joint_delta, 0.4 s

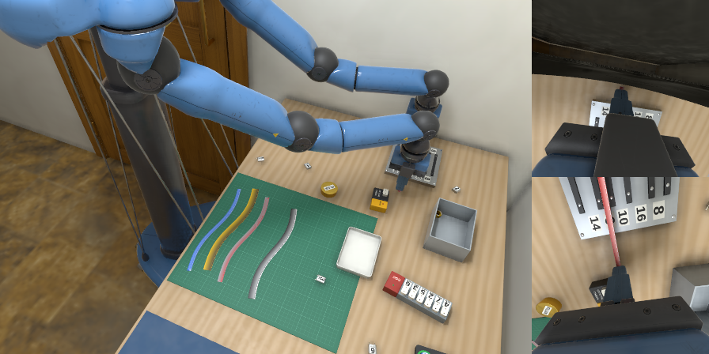R joints -22 49 43 0 -92 122, 650 20 39, 0 0 -100, 98 -17 0, 0. L joints 0 46 48 -15 -92 79, 695 273 43, 4 25 -97, 98 -18 0, 0. Torso joints 616. Base. Camera 445 -800 907, -16 65 -74, 97 23 0

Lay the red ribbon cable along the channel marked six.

R501504467500529494500 L500497484500518509500 B500500500
